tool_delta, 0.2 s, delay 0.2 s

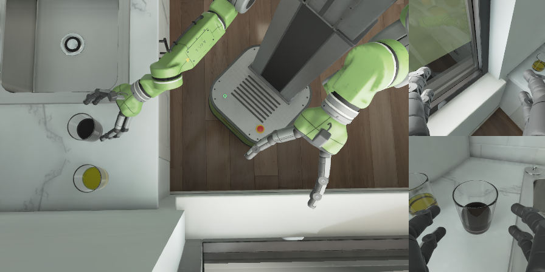R -300 938 167, -82 42 -40, -44 0 90, 101, tips 18 -60 147, 18 57 147, -18 57 147, -18 -57 147. L 159 645 5, -50 52 -69, -77 10 63, 126, tips 18 74 147, 18 -74 147, -18 -74 147, -18 74 147. Camera 1016, 1 99 12, 100 -1 0

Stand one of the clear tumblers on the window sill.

R493500556500500500487t500506500i500492500m500492500r500508500 L500500500
